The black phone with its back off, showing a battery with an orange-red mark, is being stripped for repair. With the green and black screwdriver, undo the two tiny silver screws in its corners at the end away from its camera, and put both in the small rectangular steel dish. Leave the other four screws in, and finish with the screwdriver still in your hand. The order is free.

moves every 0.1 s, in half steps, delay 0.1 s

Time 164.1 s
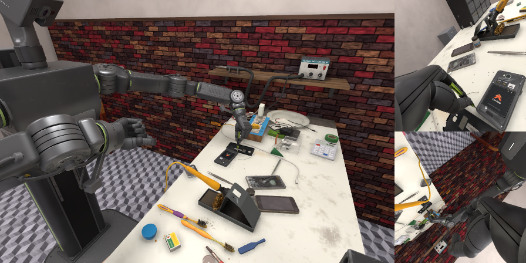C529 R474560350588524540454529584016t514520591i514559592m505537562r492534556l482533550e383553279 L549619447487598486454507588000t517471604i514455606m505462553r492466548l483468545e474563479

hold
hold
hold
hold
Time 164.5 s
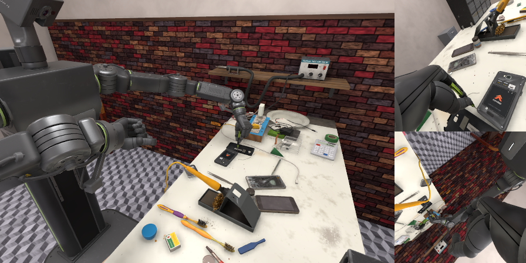C529 R474560350588524540454529584016t514520591i514559592m505537562r492534556l482533550e383553279 L549618447487598486453507588000t517471604i514455606m505462553r492466548l483468545e474562479

hold
hold
hold
L495498498
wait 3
L497498499498502501500
L498498501496502502500
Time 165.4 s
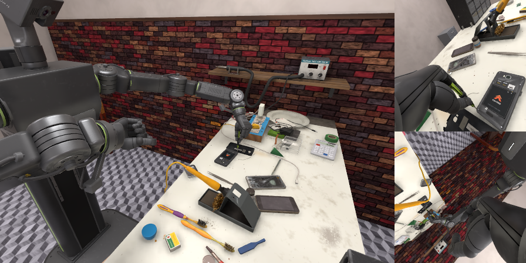C529 R474560350588524540454529584016t514520591i514559592m505537562r492534556l482533550e383553279 L549618447487598486453507588000t517471604i514455606m505462553r492466548l483468545e473562480

L498502501
L498506501
hold
hold
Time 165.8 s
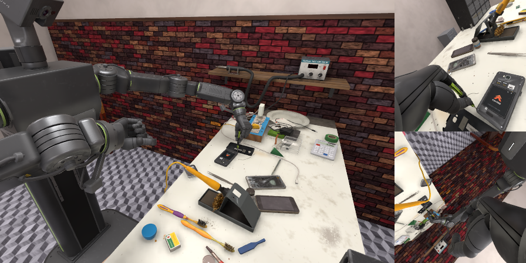C529 R474560350588524540454529584016t514520591i514559592m505537562r492534556l482533550e383553279 L549619447486598484454508588000t517471604i514455606m505462553r492466548l483468545e474563478

hold
hold
L497496499
L497492499500498500500
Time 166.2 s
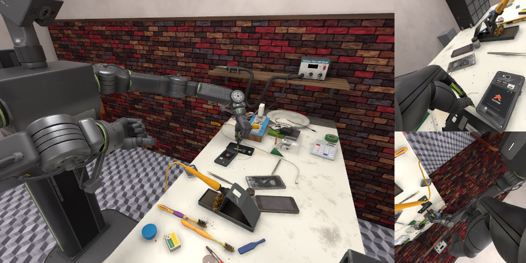C529 R474560350588524540454529584016t514520591i514559592m505537562r492534556l482533550e383553279 L549619447486598484454508589000t517471604i514455606m505462553r492466548l483468545e474563478

L496492500498486501500
L496494500496476502500e483488536
L496496500496478502500
L496500500498486501500
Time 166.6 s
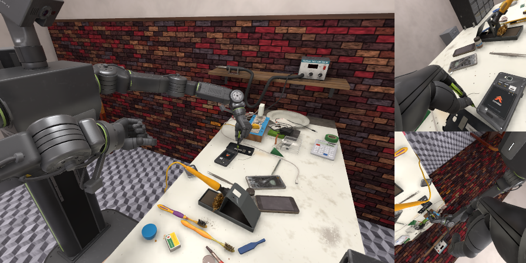C529 R474560350588524540454529584016t514520591i514559592m505537562r492534556l482533550e383553279 L549619447486598483449508586000t517471604i514455606m505462553r492466548l483468545e473562481

L497502499
L497504499
hold
L498500501500496500500
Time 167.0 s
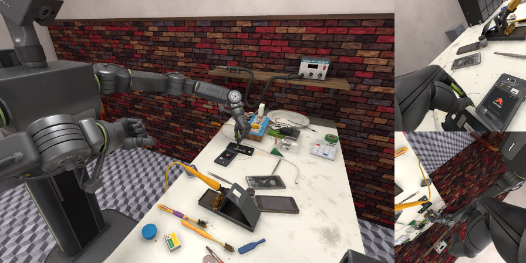C529 R474560350588524540454529584016t514520591i514559592m505537562r492534556l482533550e383553279 L549619447487597481444508582000t517471604i514455606m505462553r492466548l483468545e472561483

L496500502500472500500
L496500505500446500500
L493500504500426500500
L491500505499416498500
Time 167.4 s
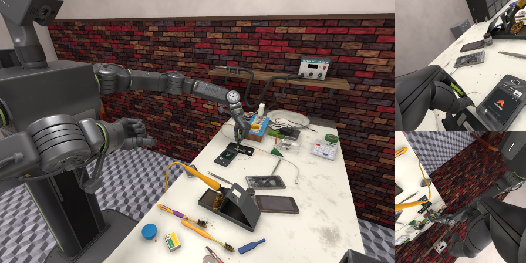C529 R474560350588524540454529584016t514520591i514559592m505537562r492534556l482533550e383553279 L549619448489597481434508575000t517471604i514455606m505462553r492466548l483468545e469560487

L490500503499414498500
L491500500497416499500
L489500497496418497500
L492500498496424497500
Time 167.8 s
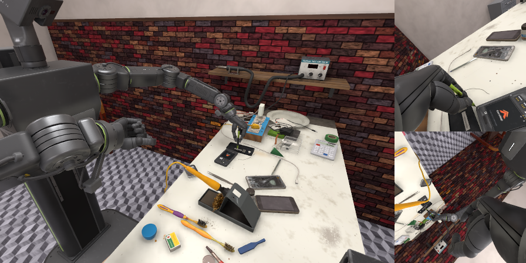C529 R474560350588524540454529584016t514520591i514559592m505537562r492534556l482533550e383553279 L548619449499598478407507537000t517471604i514454606m505462553r492466548l483468545e463555497

L496498497498446496500
L499494498498474496500
L501492497499504498500
L499490498500528500500
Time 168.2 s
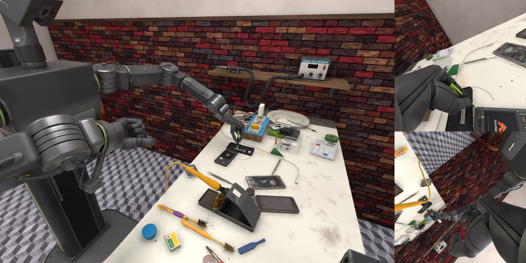C529 R474560350588524540454529584016t514520591i514559592m505537562r492534556l482533550e383553279 L548619448507597477400508504000t516471604i514454606m505462553r492466548l483468545e462554499

L500490500503552501500
L502492499503568501500
L505494497502580499500
L507496496499594498500
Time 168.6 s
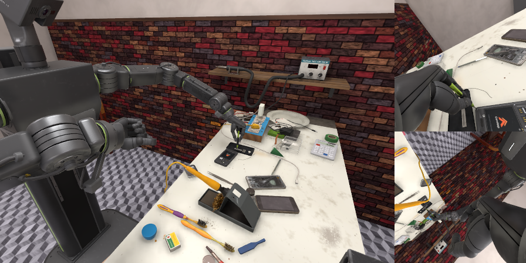C529 R474560350588524540454529584016t514520591i514559592m505537562r492534556l482533550e383553279 L548618448501597478404507526000t516471604i514454606m505462553r492466548l483468545e462553498

L505494493496600497500
L500496491496592497500
L497496490496570497500
L497500495499542498500
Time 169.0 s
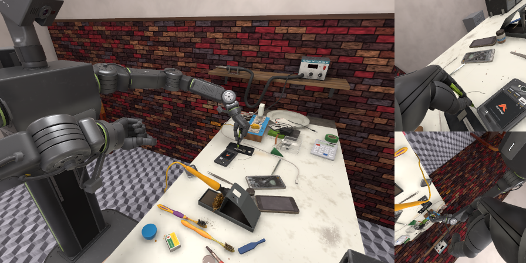C529 R474560350588524540454529584016t514520591i514559592m505537562r492534556l482533550e383553279 L549618448491597480425507566000t516471604i514454606m505462553r492466548l483468545e468559489

L496502497
L497504499
L497506499500502500500
hold
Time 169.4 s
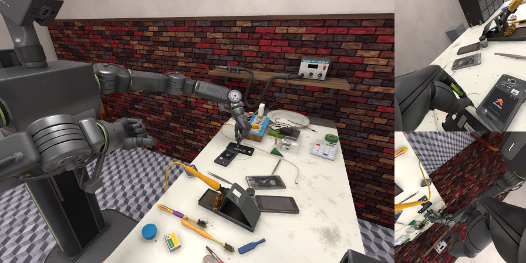C529 R474560350588524540454529584016t514520591i514559592m505537562r492534556l482533550e383553279 L549619447487597481444508582000t516471604i514454606m505462553r492466548l483468545e472562483

hold
hold
hold
L496496500
L496492500
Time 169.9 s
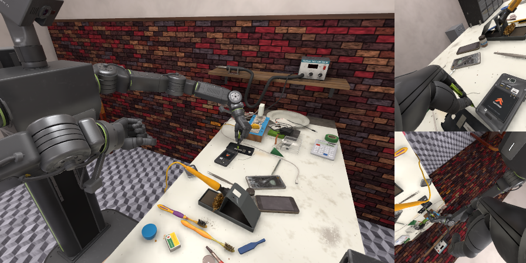C529 R474560350588524540454529584016t514520591i514559592m505537562r492534556l482533550e382553279 L549619447487597481444508582000t516471604i514454606m505462553r492466548l483468545e472562482

L497492499501500502500
L497494499499500503500
L497498499
L497500499
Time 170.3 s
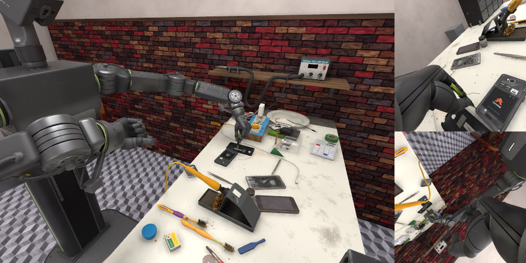C529 R474560350588524540454529584016t514520591i514559592m505537562r492534556l482533550e383553279 L549619448485597481444508582000t516471604i514454606m505462553r492466548l483468545e472562482

L497502499501500502500
L497504499
hold
L497502499
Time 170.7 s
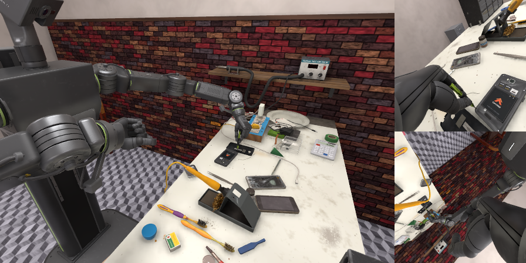C529 R474560350588524540454529584016t514520591i514559592m505537562r492534556l482533550e383553279 L549619447485597481444507582000t516471604i514454606m505462553r492466548l483468545e473562481

hold
hold
L496498502499500498500
hold
hold
